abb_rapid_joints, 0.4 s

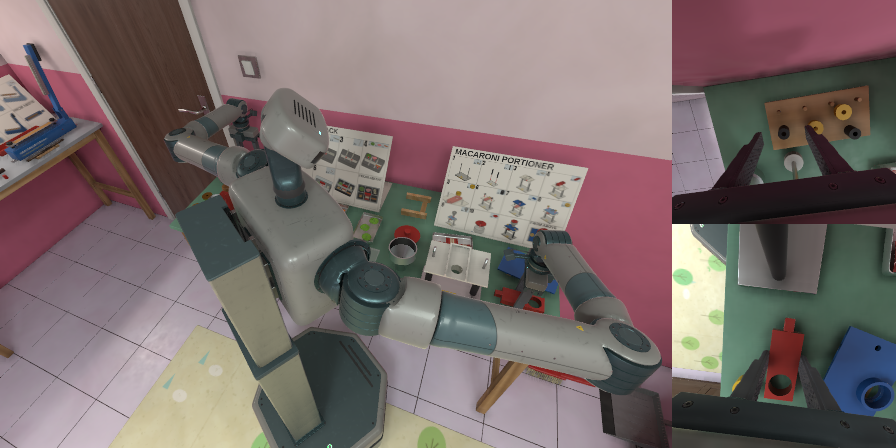R joints 80 51 -97 100 -99 76 -73, 605 -313 22, 0 0 -100, 84 54 0, 49. L joints 112 112 -114 79 82 -84 2, 230 858 57, 0 0 -100, 55 -83 0, 71. Torso joints 702. Base. Camera -127 -495 987, 34 60 -73, 83 -56 -7
T_ROB_R: MoveAbsJ [80.2,51.0,-97.1,99.7,-98.9,76.1,-72.7], vmax, fine, tool0;
T_ROB_R: g_MoveTo 49.2;
T_ROB_L: MoveAbsJ [111.8,112.5,-113.8,79.3,82.4,-84.2,2.3], vmax, fine, tool0;
T_ROB_L: g_MoveTo 71.5;
Set_torso [702.4];
Set_base [0.0,0.0,0.0];

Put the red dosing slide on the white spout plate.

T_ROB_R: MoveAbsJ [85.5,52.3,-94.7,103.7,-94.9,82.1,-74.2], vmax, fine, tool0;
T_ROB_R: g_MoveTo 39.3;
T_ROB_L: MoveAbsJ [111.9,112.5,-113.8,79.3,82.4,-84.2,2.2], vmax, fine, tool0;
Set_base [0.1,0.1,0.0];
